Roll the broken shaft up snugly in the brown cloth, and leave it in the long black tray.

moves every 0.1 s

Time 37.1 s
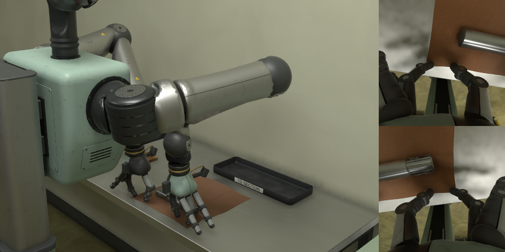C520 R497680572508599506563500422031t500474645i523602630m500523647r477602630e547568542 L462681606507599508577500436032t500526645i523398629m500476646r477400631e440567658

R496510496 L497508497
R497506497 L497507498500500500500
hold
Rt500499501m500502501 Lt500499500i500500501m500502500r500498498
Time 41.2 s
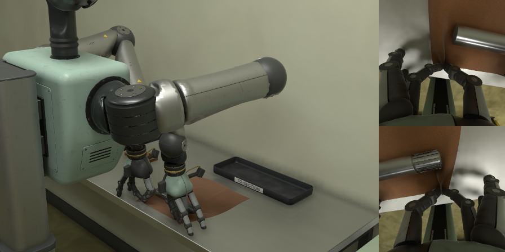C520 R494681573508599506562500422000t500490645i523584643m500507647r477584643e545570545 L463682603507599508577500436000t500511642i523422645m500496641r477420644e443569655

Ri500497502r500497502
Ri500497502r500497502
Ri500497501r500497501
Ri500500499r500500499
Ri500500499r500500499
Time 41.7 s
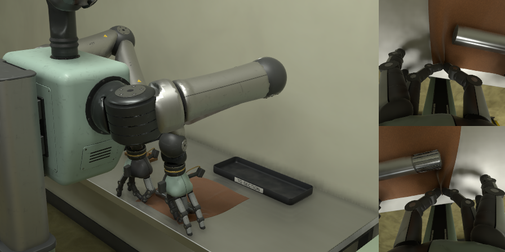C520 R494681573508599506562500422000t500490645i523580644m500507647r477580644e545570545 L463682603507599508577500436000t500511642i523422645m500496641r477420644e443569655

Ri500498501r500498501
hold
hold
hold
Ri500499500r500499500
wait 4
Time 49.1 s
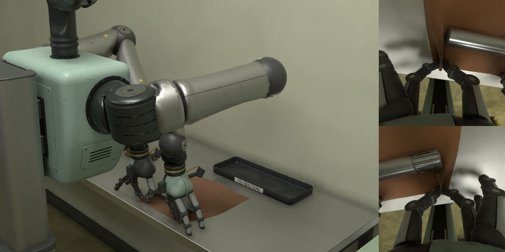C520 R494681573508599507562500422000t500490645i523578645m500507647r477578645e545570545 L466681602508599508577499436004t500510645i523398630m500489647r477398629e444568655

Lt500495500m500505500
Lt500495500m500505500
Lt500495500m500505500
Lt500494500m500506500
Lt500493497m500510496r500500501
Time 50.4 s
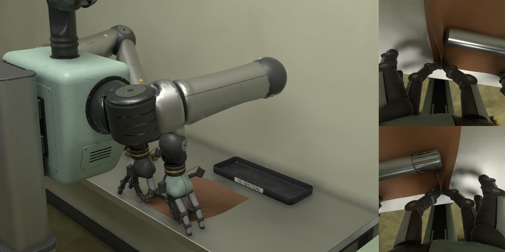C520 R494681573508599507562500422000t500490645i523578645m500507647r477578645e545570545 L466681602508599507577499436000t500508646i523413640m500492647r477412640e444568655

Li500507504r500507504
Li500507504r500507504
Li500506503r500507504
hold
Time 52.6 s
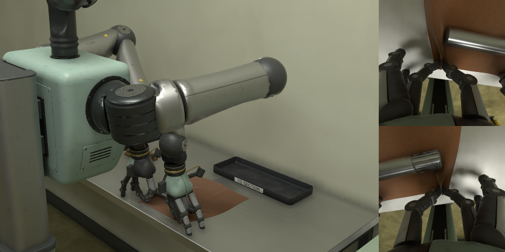C520 R494681573508599506562500422000t500490645i523578645m500507647r477578645e545570545 L466681602507599507577499436000t500508646i523423645m500491647r477423645e444568655

R504490501498500502500 L498492505498500503500
R507484505496500505500 L503485506495500504500
R509481507494500507500 L506481508493500507500
R512483510492500510500 L509483511490500509500t500476487i500501500m500534479r500501501e480488510
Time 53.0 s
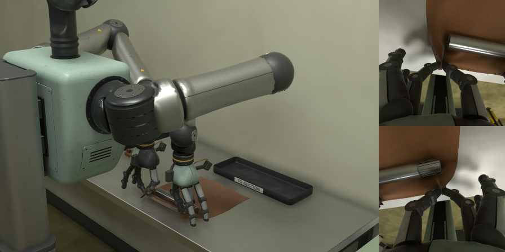C520 R497674576500600499562500422000t500490645i523578645m500507647r477578645e548565539 L467675605499600499577500436000t500508646i523423645m500491647r477423645e438564658

R514487512490500512500 L512487513488500510500t500479489m500530483
R515490514490500513500 L514490515488500510500t500478488m500531482
R515493515490500513500 L514493515488500510500t500483492i500500501m500524488
R515497515490500513500e496502509 L514497516487500510500t500484492m500522489
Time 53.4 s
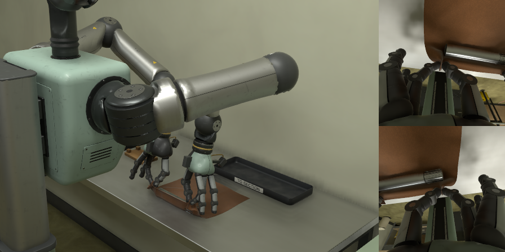C520 R504670582480597484562500421000t500490645i523578645m500507647r477578645e549564535 L473671611484597481577500436000t500508646i523423645m500491648r477424646e432563661

R515500514490499512500 L515500516487500510500r500499500
R516502515491499512500 L515503516488501510500i500500499
R515505514492500510500 L514505514490501508500
R512507511495501507500 L512507511494500505500i500499499
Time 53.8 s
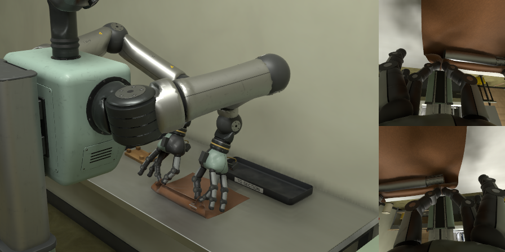C520 R510671587466590472562500422000t500490645i523578645m500507647r477578645e546567543 L479672617472590466577500436000t500508646i523424645m500491648r477423646e437567659

R509507508498500503500 L509506508
R504504503 L503503504500500500500
L500501501
hold
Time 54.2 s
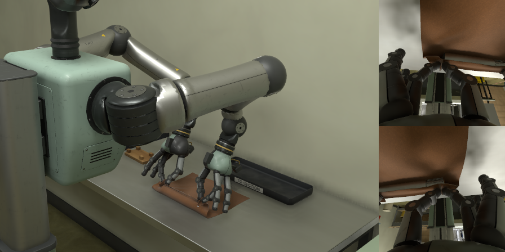C520 R512673590463588471562500422000t500490645i523578645m500507647r477578645e545569546 L482674619470588464577499436000t500508646i523423645m500491648r477423646e440568658

hold
hold
hold
hold
Rt500525485i500501499m500463474r500501500 Lt500485493i500498500m500521490r500498499
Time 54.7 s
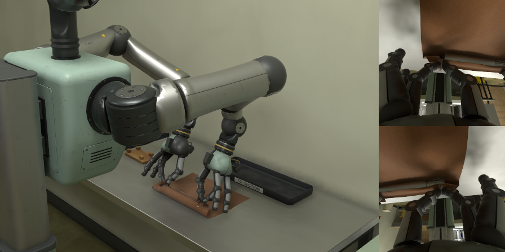C520 R512673590464588471562500422000t500490645i523578645m500507647r477578645e545569546 L482674619471589464577499436000t500508646i523422645m500491648r477423646e440568658

Rt500513492i500510495m500478487r500510495 Lt500495496i500491496m500510494r500490495
Rt500496498i500517491m500502497r500517491 Lt500509498i500486492m500495498r500482489
Rt500487500i500520488m500515500r500514492 Lt500515499i500483490m500487499r500483489
Rt500486500i500515489m500518500r500513491 Lt500516500i500485490m500485500r500487491
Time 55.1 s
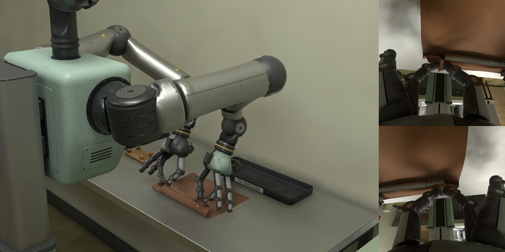C520 R512673590464588471562500422011t500484644i523596635m500513646r477593637e545569546 L482674619471589464577500436014t500517645i523407637m500485646r477406636e440568658

R499499500t500488501i500509492r500508493 L499499499t500511500i500488491m500489501r500490492
Rt500494500m500506500r500508493 Lt500505500m500496500r500493494
Rt500498500 Lt500501500m500499500
R499498499i500502499m500501500 L499498499
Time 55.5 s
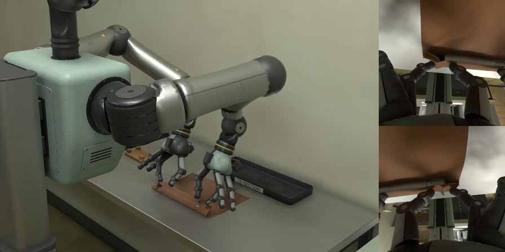C520 R512673590464588471562500422029t500476645i523602629m500523646r477601630e545569546 L482674619471589464577500436028t500524645i523398630m500478646r477398629e440568658

R500496498501500498500t500504499i500500501m500496499r500501500 L498496500502500499500
R500492496504500495500t500507498i500496503m500491497r500496504 L496492500504500496500
R500487493506500492500t500509497i500494505m500487496r500494505 L493487500507500494500
R500483491508500490500t500498501i500501499m500502502r500501499 L491483501510500492500
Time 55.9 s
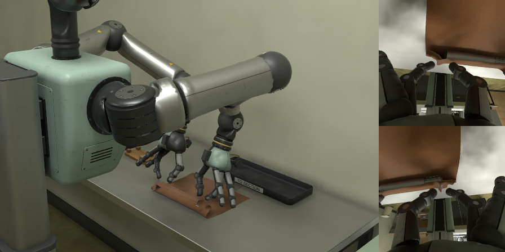C520 R513669588472593477562499422014t500482643i523599632m500514643r477598633e546565541 L480670620476593471577500436028t500524645i523398630m500478646r477397629e436565660

R501482491509500490500 L491482501511500491500
R501484492508500491500m500508503 L492484501510500492500
R501489495505500493500 L495489501507500495500
R500494497503500496500 L497494501504500497500
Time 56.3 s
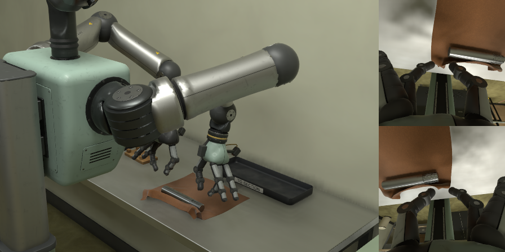C520 R514664585483598487562500422027t500477645i523602630m500522647r477602629e549559533 L478665621486598484577500436028t500524645i523398630m500478646r477397629e429558662

R500497499 L499497501
hold
hold
hold
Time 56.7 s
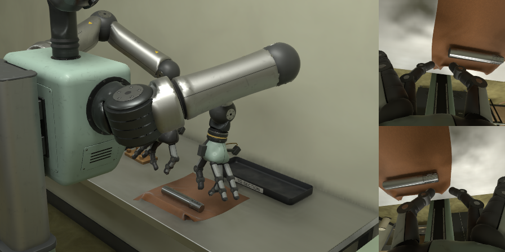C520 R514663586484598487562500422028t500477645i523602629m500522647r477602629e549558532 L478664621487598484577500436028t500524645i523398630m500478646r477397629e428558662

hold
Rt500498500m500501500r500499500
Rt500488504i500494505m500512503r500494505
Rt500470505i500485511m500525504r500485511
Rt500455501i500477515m500542501r500477515
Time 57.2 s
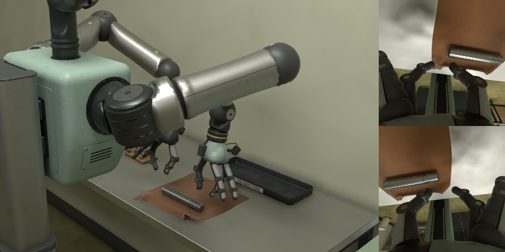C520 R514663585484598487562500422049t500467648i523597634m500533650r477597634e549558532 L478664621487598484577500436028t500524645i523398630m500478646r477397629e428558662

Rt500458497i500477513m500540497r500477513
Rt500472495
Rt500485495m500513496
hold
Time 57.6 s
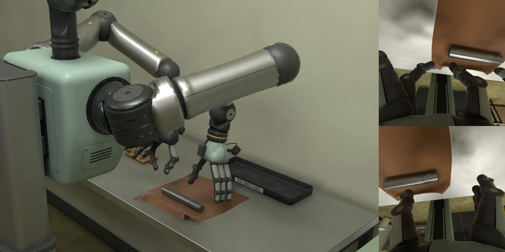C520 R514663585484598487562500422126t500428646i523575647m500572647r477575646e549558532 L478664621487598484577500436028t500524645i523398630m500478646r477397629e428558662

Ri500499500
Rt500498499m500501500 Lt500501501m500499501r500501501
Lt500512504i500506505m500488504r500506506
Lt500530505i500515511m500473504r500516512
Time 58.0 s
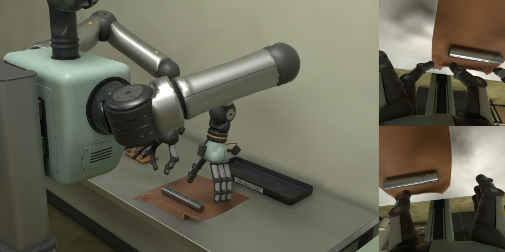C520 R514663585484598487562500422126t500425645i523574647m500574646r477574647e549558532 L478664621487598484577500436033t500526646i523399631m500475648r477399630e428558662

Lt500543501i500523514m500457500r500524515
Lt500541497i500520511m500460497r500523513
Lt500526495
Lt500515496i500506502m500488497
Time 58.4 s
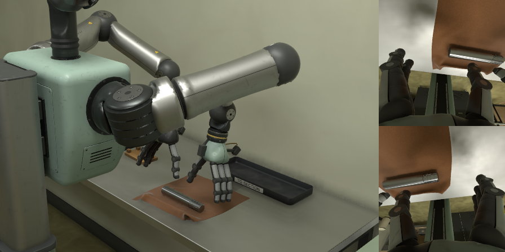C520 R514663585484598487562500422126t500424645i523574647m500574647r477574647e549558532 L478664621487598484577500436121t500568648i523423646m500430648r477423646e428558662

Lt500509497
Lt500505498
R498500500t500504500i500497500m500497500r500497500 L498499500500499500500t500499499i500503500m500502499r500504500
R495500501t500507500i500494500m500493500r500494500 L497499503501497500500t500494500i500506500m500506500r500507500
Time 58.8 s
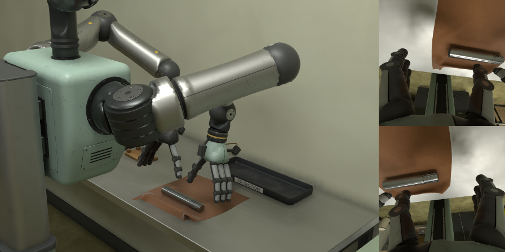C520 R514663585484598487562500422126t500425645i523573647m500573647r477573647e549558532 L478664621487598484577500436126t500574645i523427647m500427647r477427647e428558662

R492500502501500499500t500510500i500491500m500491500r500491500 L495499507501495499500t500491500i500509500m500509500r500509500
R489500502502500499500t500510500i500490500m500490500r500490500 L493499511502493499500t500490500i500510500m500510500r500510500
R486500503503499499500t500510500i500490500m500490500r500490500 L492498515503492499500t500490500i500510500m500510500r500510500e488497505
R482501505504498499500t500508500i500489500m500490500r500490500 L491498518503490499500t500492499i500510499m500510499r500510499e485496506
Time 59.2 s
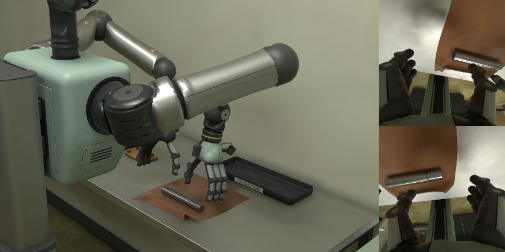C520 R510664587485598490563502422106t500437645i523561647m500561647r477561647e549559534 L475664626490598486583501444106t500563646i523439647m500439647r477439647e424557664

R478501506505499499500t500506500i500489500m500489500r500490500 L490498520503488499500t500494499i500510499m500510499r500510499
R476502507506499499500t500506500i500489500m500489500r500489500 L489498520504487499500t500494500i500511500m500511500r500511500
R474502508506498500500t500506500i500489500m500489500r500489500 L489498520504487498500t500494500i500511500m500511500r500511500
R474502508506498500500t500507500i500489500m500489500r500489500 L489498521504487498500t500492500i500511500m500512500r500511500
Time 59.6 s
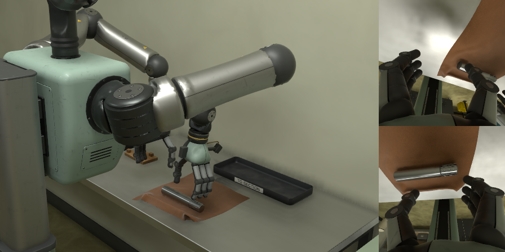C520 R499665590486599497565507424086t500444645i523548647m500548647r477548647e548560537 L471663635494599489592501461087t500557645i523452647m500452647r477452647e415557668

R475502507506499499500t500508500i500489500m500488500r500489500 L489498520504488499500t500491500i500511500m500512500r500512500
R475502507506499499500t500509500i500489500m500489500r500489500 L489497520504488499500t500490500i500511500m500510500r500511500
R475502507506498499500t500510500i500495500m500495500r500495500 L490497521504487499500t500490500i500505500m500505500r500505500
R476502506505498499500t500510500i500496500m500496500r500495500 L490498520504488499500t500490500i500505500m500504500r500504500
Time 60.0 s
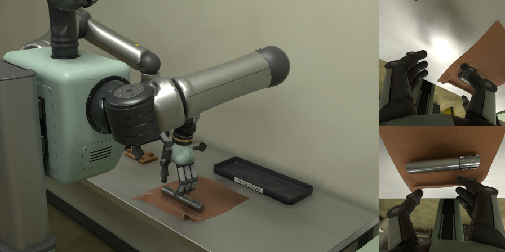C520 R489666594487599505567513427066t500453645i523536647m500536647r477537647e545562543 L467663644498600494598501479065t500547645i523464647m500464647r477464647e406557670

R478501506505499499500t500510500e492501514 L490498519504488499500t500490500
R483501505504499500500t500505500i500499500m500499500r500499500e494500510 L491498516503490499500t500499500i500501500m500501500r500501500
R488501503503499500500t500504499i500496499m500496499r500496499 L493498513503492499500t500492498i500506499m500506499r500506499
R492500501502500500500t500500499i500499500m500499500r500499500 L495499509502494499500t500498500i500501500m500501500r500501500
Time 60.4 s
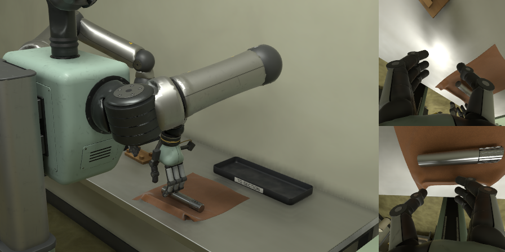C520 R481667597488599511568516429056t500460645i523534647m500534647r477534647e542563548 L463662652500600498600500494056t500540645i523466646m500466646r477466646e400557671

R494500501502500500500t500503500 L497499505502495499500
R497500500t500506500i500498500m500498500r500498500 Lt500498500
Rt500501500i500501500m500501500r500501500 Lt500498500
Rt500501500i500501500m500501500r500501500 Li500499500m500499500
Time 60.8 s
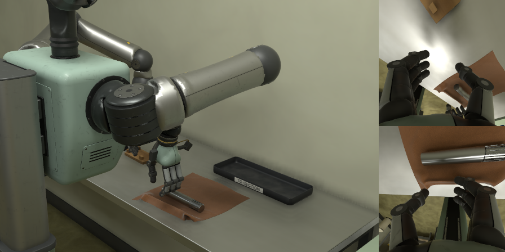C520 R480667598488599512568517429051t500464645i523533647m500533647r477533647e542563549 L463662654501600500600499498052t500537645i523467647m500467646r477467647e398558671

Rt500501500
Rt500501500
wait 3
Lt500501500i500498501m500499500r500497501
Lt500509503i500485502m500491503r500485502
Lt500523504i500466501m500477503r500458498
Lt500534501i500442487m500467501r500445489
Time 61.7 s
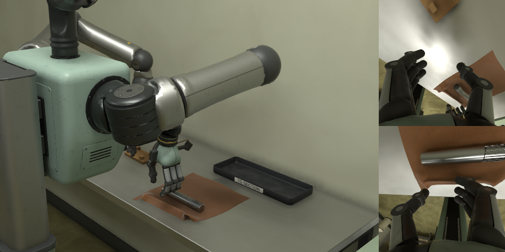C520 R480667598488599512568517429052t500464645i523534647m500534647r477534647e542563549 L463662654501600500600499498062t500540646i523458648m500461648r477458648e398558671

Lt500532497i500452485m500469497r500448481
Lt500520496r500474487
Lt500511497i500487491r500487491
Li500491493m500497499r500494495
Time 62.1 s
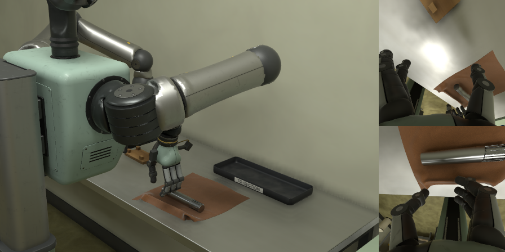C520 R480667598488599512568517429052t500464645i523534647m500534647r477534647e542563549 L463662654501600500600499498126t500572646i523405635m500428647r477403634e398558671

hold
Rt500499500i500502500m500501500r500502500
Rt500491503i500515502m500509502r500516502 Li500499499
Rt500477504i500534501m500523503r500542498 L500498498r500499499
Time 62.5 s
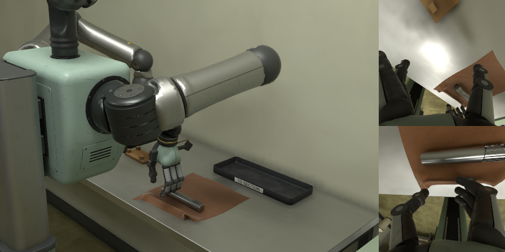C520 R480667598488599512568517429053t500464645i523535647m500534647r477535647e542563549 L463662654501600500600499498126t500576645i523398629m500426646r477398630e398558671

Rt500466501i500558487m500531501r500555489 Lt500499500
Rt500468498i500548485m500531498r500551481 L500499499
Rt500480496r500525488
Rt500489497i500513491r500513491
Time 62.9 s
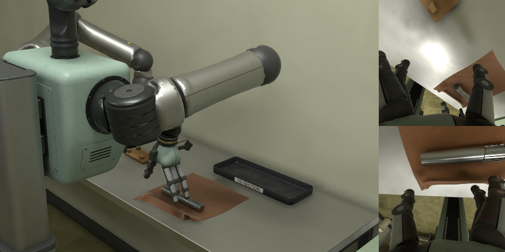C520 R480667598488599512568517429124t500429647i523594636m500571648r477596635e542563549 L463662654501600500600499498126t500575645i523398629m500426646r477397629e398558671

Rt500496498i500509493r500506495
hold
Rt500502499m500498499 L500499497500501500500t500497500m500503500
R501499498500500499500t500505499m500494499 L501500494500502500500t500494500m500507500
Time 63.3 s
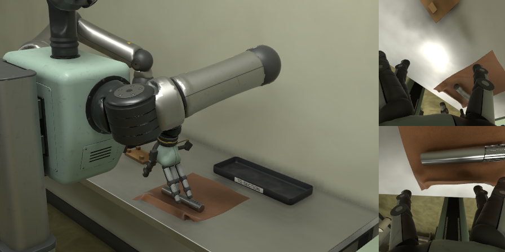C520 R480667598488599512568517429126t500425645i523602629m500573647r477602630e542563549 L463662654501600500600499498126t500575645i523398629m500426646r477397629e398558671

R502500497t500508500m500491500r500501499 L502500491500504500500t500491500m500509500e508497498
R502500497500500499500t500510500m500490500 L503501489501505500500t500490500m500510500
R503500497500500499500t500510500m500490500 L503501487501506500500t500490500m500510500
R505500496500500499500t500509500m500490500 L503502483501508500500t500492500m500511500
